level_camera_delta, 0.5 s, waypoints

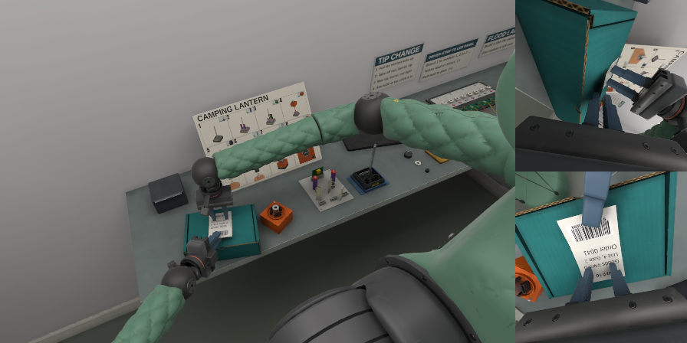R -211 835 648, 0 100 0, -99 0 -10, 30. L -212 828 559, 33 34 88, -4 -93 38, 8. Base. Camera 1805, -7 70 71, 99 10 0

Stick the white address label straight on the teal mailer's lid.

R500501498500500500501 L467480468500500500501 B500500500
